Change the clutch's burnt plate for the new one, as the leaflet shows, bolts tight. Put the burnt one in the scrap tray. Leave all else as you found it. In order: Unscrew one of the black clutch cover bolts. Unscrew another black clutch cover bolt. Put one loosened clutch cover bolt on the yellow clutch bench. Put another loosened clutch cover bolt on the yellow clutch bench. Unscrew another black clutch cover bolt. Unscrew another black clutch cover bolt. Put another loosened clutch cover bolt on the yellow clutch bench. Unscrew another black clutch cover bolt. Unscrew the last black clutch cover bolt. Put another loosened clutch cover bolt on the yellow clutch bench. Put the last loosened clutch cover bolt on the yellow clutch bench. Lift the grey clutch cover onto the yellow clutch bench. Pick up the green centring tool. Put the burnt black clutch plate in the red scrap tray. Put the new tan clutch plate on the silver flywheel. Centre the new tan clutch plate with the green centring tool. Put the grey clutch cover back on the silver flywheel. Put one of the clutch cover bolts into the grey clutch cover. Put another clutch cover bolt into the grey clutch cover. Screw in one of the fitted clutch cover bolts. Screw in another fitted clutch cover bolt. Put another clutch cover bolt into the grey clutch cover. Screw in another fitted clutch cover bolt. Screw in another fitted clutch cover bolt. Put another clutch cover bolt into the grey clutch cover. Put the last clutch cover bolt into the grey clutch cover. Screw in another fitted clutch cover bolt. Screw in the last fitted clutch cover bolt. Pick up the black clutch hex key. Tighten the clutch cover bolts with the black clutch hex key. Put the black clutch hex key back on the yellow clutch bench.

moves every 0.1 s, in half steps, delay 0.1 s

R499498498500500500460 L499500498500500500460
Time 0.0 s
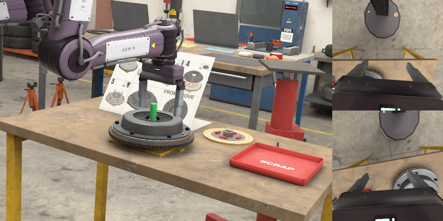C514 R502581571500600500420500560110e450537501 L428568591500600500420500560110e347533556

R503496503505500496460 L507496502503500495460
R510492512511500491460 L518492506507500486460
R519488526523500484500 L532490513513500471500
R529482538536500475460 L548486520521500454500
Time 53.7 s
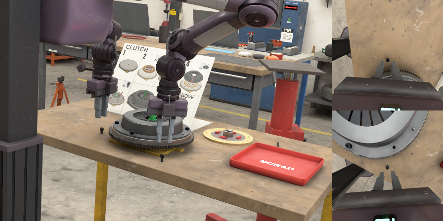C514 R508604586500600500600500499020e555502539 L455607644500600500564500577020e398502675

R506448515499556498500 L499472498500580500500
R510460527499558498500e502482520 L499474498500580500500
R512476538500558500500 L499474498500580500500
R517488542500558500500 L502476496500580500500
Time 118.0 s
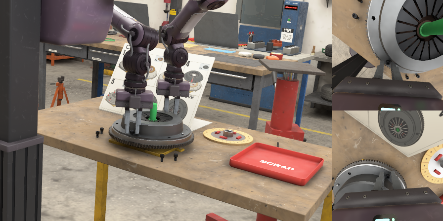C514 R514609657500600500600500500020e531499596 L483609605500600500600500500020e438509653

R502498496500606500500 L491498501500606500500
R502498496500612500500 L492498503500612500500
R504498495500610500500 L495498503500608500500
R501498494500598500480 L494500502500598500480e504480499
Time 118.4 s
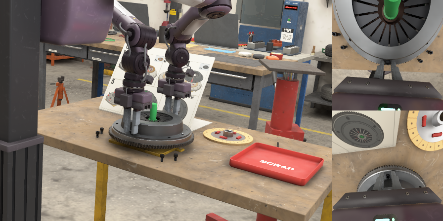C514 R515609657500600500576500435020e533504594 L482608605500600500576500435020e439504653

R501498494499574498500 L494500502500574500500e493500507
R498498497499546498500 L496498501500546500500e491506509
R496500501500506500500 L497498500499508498500
R496498501500470500500 L499498498499472498500
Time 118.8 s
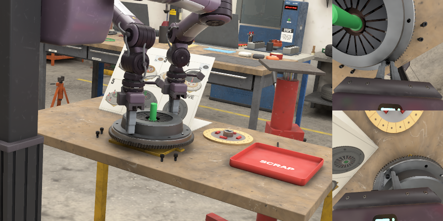C514 R516609656500600500528500404020e534508591 L482609605500600500529500404012e440502653

R497498502502436499500e492480513 L499498496500436500500
R495498503502410499500 L501498494500408500500
R494498502500394500500 L502498496500394500500e490528503
R492498503500388500500 L502498496500388500500
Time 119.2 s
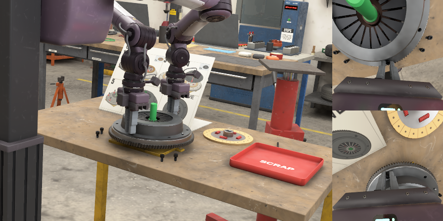C514 R515609656500600500574500433011e533503594 L482609605500600500574500433012e437508653

R493498500500392500500 L503498498500392500500
R493498500500400500510 L502498499499400498510e488528501
R494498499499426498500 L502498499499424498508e500500500
R496498498500452500500 L500498500500452500500
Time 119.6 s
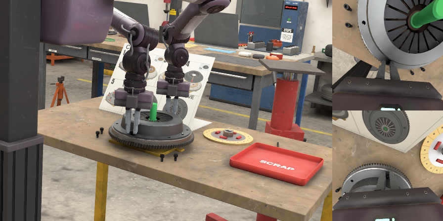C514 R514609657500600500600500505011e531498597 L484608604501600500600499505012e436513653

R498498497500476500500 L497498500500478500500
L497498500500494500500
hold
hold
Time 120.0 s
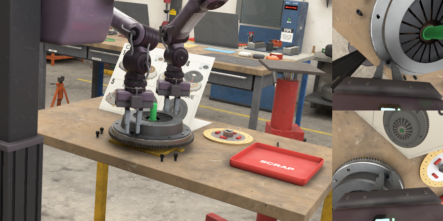C514 R514609657500600500598500520021e530497597 L484608604500600500598500521020e436513653

R497498500
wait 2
R497498500500516500500 L497498500500516500500e502486503
R499498498502538499500 L497500500500538500500
R503498498502566499500 L494500499500566500500
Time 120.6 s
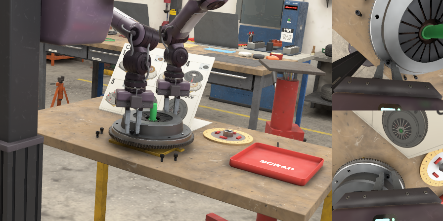C514 R514608657500600500599500515021e530497597 L484608605500600500599500515020e436512653

R503498498500590500500 L492498499500590500500
R503500498500604500500 L492498499500604500500
R502500496500610500500e503526493 L494498502500610500500
R501498494500610500500 L495498503500608500500e506470501
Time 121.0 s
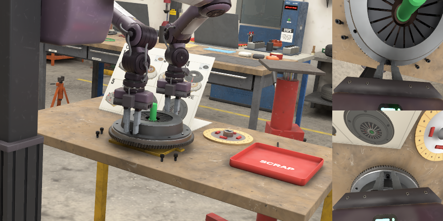C514 R515609657500600500583500444021e533504594 L482609605500600500583500444020e439504653

R501498494500600500480 L494498502499600498480e503482500
R501498494500574500500 L494500502500576500500
R498498497500544500500 L497498502500546500500e498504501
R496498498500508500500 L498498501500506500500e485526510
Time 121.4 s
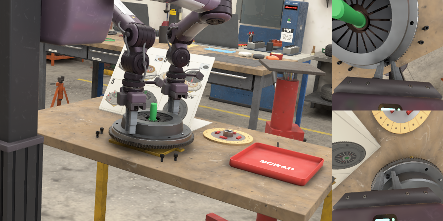C514 R516609656500600500535500406021e534507592 L482609605500600500535500406020e440501652

R496498501500472500500 L497500500499470498500
R497498502499436498500 L499500496499436498500
R495498503502408499500 L499500496500410500500e491528501
R494498502500394500500 L501500494500394500500e493524500
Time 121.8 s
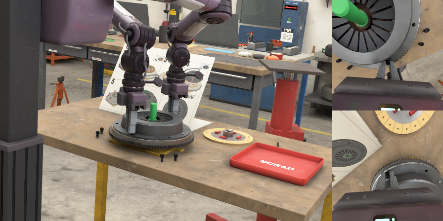C514 R515608656500600500551500414012e534506593 L482608605500600500551500414010e438506654

R494498502500390500500 L502500496500388500500
R493498500500392500500 L502500496500392500500
R493498500502400499510 L503500498500400500510e494518499
R494498499502424499509 L502500499500424500500e500502500
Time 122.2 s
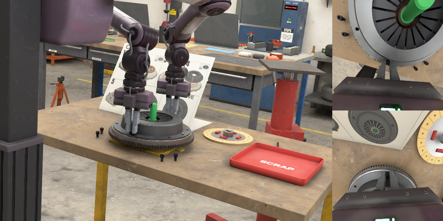C514 R514608657500600500599500489011e531499596 L483608605500600500599500489010e436513653

R496498498500454500500 L499500498500454500500e506490498
R499498498500494500500 L499500498500494500500
R500498497499530498500 L497498500500530500500
R500500497500564500500 L494498499500564500500
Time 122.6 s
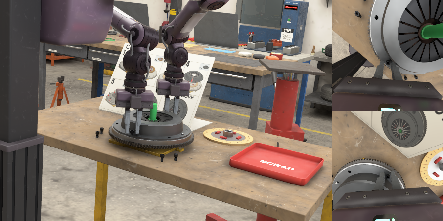C514 R514608657500600500599500511021e531498596 L484609605500600500599500511020e437511653

R502498499500590500500 L493498500500590500500
R505498497500606500500e504522492 L492498499500606500500
R504498495500612500500 L493498500500612500500
R501498494500608500500 L494498502500608500500
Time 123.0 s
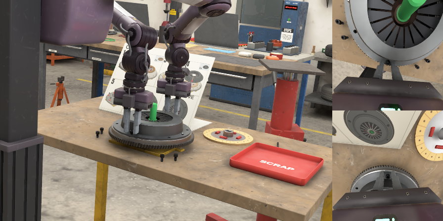C514 R515608656500600500583500444021e533503594 L482608605500600500583500444020e439504653

R499498496500598500480 L495498503500598500480e504480499
R499500496500574500500 L495498503500574500500
R498500497499546498500 L495500503499546498500e490508510
R499498498499508498500 L498498501499508498500
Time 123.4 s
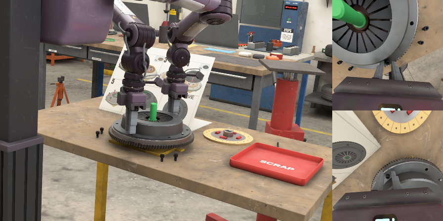C514 R515609656500600500535500406021e534507591 L482608605500600500535500406020e440500652

R496498501500470500500 L498500497500470500500
R494498502500436500500 L499500496500436500500
R494498502500410500500 L501500494500410500500
R492498503500394500500 L501498494500394500500e488530504
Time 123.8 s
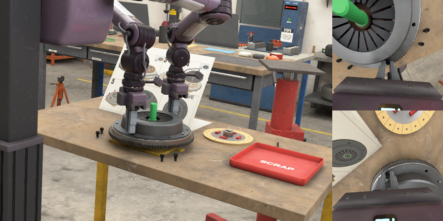C514 R515609656500600500559500419012e533505593 L482608605500600500559500419011e438507654

R491498501500388500500 L502498496499388498500
R493498500500392500500e484466519 L502498496499392498500
R494498499500400500510 L503498498500400500510e491520501
R494498499500426500508 L502498499498426501500
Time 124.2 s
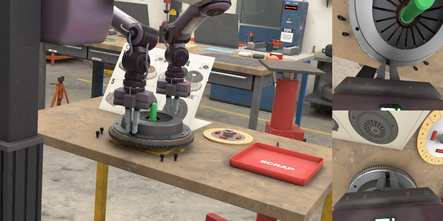C514 R514608657500600500598500479012e531500596 L483608605500600500598500480010e436512654

R496498498500456500500 L499500498500456500500e501494502
R499498498500492500500 L499500498499492498500e508474501
R499498498500528500500 L497498500500528500500e508472501
R502498499502564499500 L494498499500564500500
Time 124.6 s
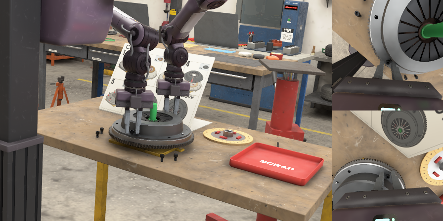C514 R514608657500600500599500511020e531497597 L484608604500600500599500512020e437510653

R503498498502592499500 L492498499500590500500e506480501
R504498495500606500500 L493498500500606500500
R502498496500610500500 L494500502500612500500
R502498496500608500500 L493498505500608500500
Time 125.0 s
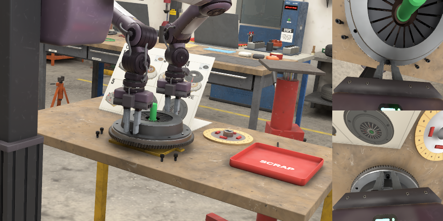C514 R515608657500600500588500453020e533502594 L483608604500600500588500453020e439506653

R501500494500600500480 L494498502500600500479e501482502
R501500494500576500500 L494498502500574500500
R498498497500546500500 L497500502500544500500
R496498498500506500500 L497500500499508498500
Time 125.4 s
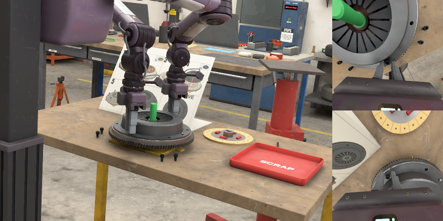C514 R516608656500600500534500406020e534508591 L482608605500600500535500406020e440501652

R496498501500470500500 L499498498499472498500
R494498502500436500500 L499498496500436500500
R494498502500410500500 L499498496500408500500
R492498503500394500500 L501498494500394500500
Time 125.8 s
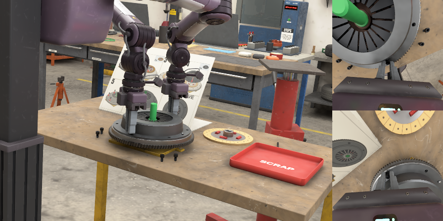C514 R515608656500600500551500414012e534506592 L482608605500600500552500414012e439503653

R491498501500388500500e485468520 L502498496500390500500
R493498500502392499500 L503498498499392498500
R493498497502400499500 L503498498499400498500
R494494499499426498500 L502494499500426500500e500502500
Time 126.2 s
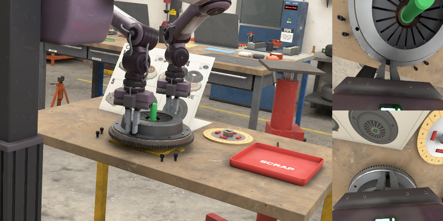C514 R514608657500600500599500489011e532498596 L483608604500600500599500489012e435514654

R496490498499452498500 L500490500500452500500e507484500
R496490498500476500500 L499490498500476500500e502486503
Le500494503
hold
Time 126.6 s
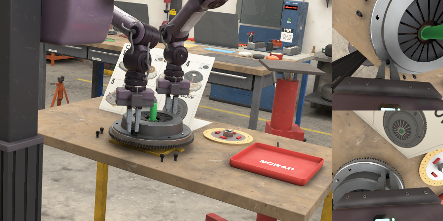C514 R513607657500600500598500520011e531496597 L484607604500600500598500521012e436511654

hold
R499484498 L497490500
R499464498 L497478500e503474505
R501440494500508500500 L497466500e506460505
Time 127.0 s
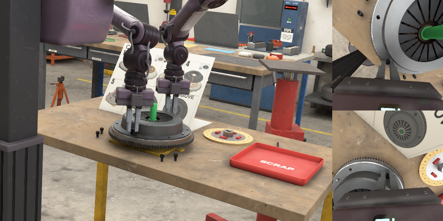C514 R514606657500600500598500520011e531495596 L484606604500600500598500520012e436511654

R506428484500520500500 L496456498500502500500e501462509
R521444463500538500500 L490448503500510500500e496458512
R532470445498552501500 L480446509500522500500e493442515
R539488441498560501500 L467460516500534500500e480442524
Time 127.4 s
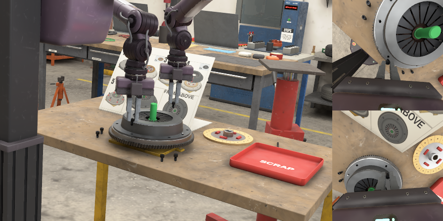C514 R516593653500600501600500504011e537488590 L483597605501600500599499517012e437502655

R538496439500564500500 L456480521500542500500
R531498436499566498500 L450492523500544500500
R522498438499568498500e529506448 L450496523500546500500
R514500436500568500500e525504448 L453500523500546500500
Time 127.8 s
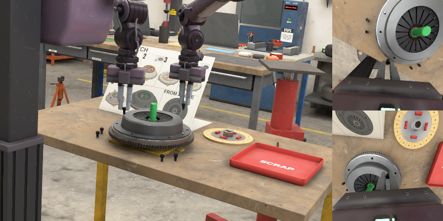C514 R525592638500600500587500451011e548490573 L473592610501600500598499483012e430492662

R508498435500568500500 L455500522501546502500
R504498436500568500500 L456500521500548500500e465492520
R502500437500568500500e518514446 L458500520500548500500e457500526
R501498438500570500500e515506445 L456500521500548500500
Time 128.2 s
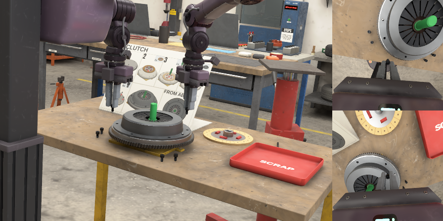C514 R527592623500600500550500413011e553492559 L464592615500600500586500448012e422489667

R499498437498570501500e512506448 L456504521500548500500
R500500434498568501500e508510445 L461516518500548500500
R501500436500568500500e508508438 L469528515500548500500
R502502433500568500500e503506439 L480540509500546500500
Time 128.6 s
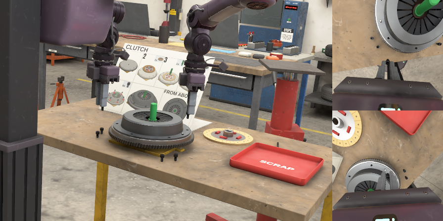C514 R527592609500600500499500400011e555494545 L456594620500600500561500420012e416488670

R501510436500568500500 L491548504500544500500
R501532450500566500500 L496554501500544500500
R499554467498564501500 L497558500502540499500
R498570484498560501500 L497558500502526499500
